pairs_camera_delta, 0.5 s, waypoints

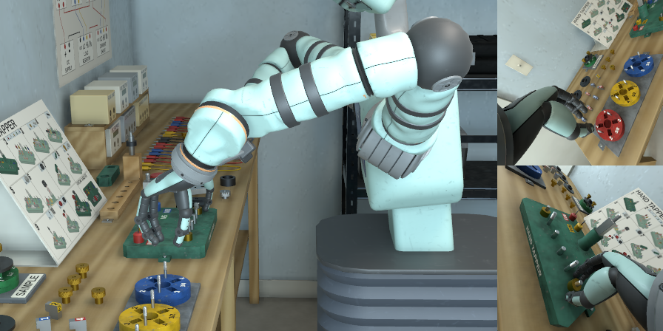R -117 98 1894, 2 97 24, -90 12 -43, 26, tips 12 19 105, 20 58 106, 5 57 105. L -116 102 1181, 1 97 26, 91 9 -39, 19, tips 13 -23 105, 20 -55 105, 5 -55 105. Base. Camera 617, -1 -97 -26

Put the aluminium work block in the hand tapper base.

R: position x=+0 y=-9 z=-2 rotation rx=+0.0 ry=+0.2 rz=+0.0 grip=+13 thumb thumb_x=+1 thumb_y=-8 thumb_z=+0 index index_x=+0 index_y=+9 index_z=+0 middle middle_x=+0 middle_y=+10 middle_z=+0 | L: position x=+0 y=+0 z=+0 grip=+1 thumb thumb_x=+0 thumb_y=+0 thumb_z=+0 middle middle_x=+0 middle_y=-1 middle_z=+0 | base forward=+0 left=+0 turn_left=+0.0
